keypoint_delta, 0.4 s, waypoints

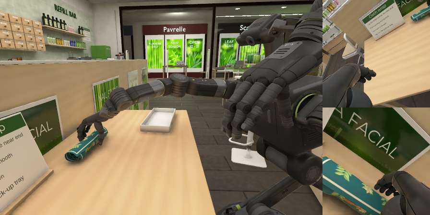R -297 321 677, -17 98 3, -97 -18 14, 69, tips 15 6 125, 21 89 125, 4 90 125, -13 90 121, -28 91 108. L 169 112 291, 0 100 0, 98 0 19, 96, tips 15 12 123, 21 -106 124, 4 -106 125, -13 -107 122, -28 -104 102. Base. Camera 350, 0 26 96, 100 1 0

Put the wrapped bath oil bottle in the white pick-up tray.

R500503500496499501505500500t500500500i500499500m500497500r500497500l500495501 L500500500 B500500500
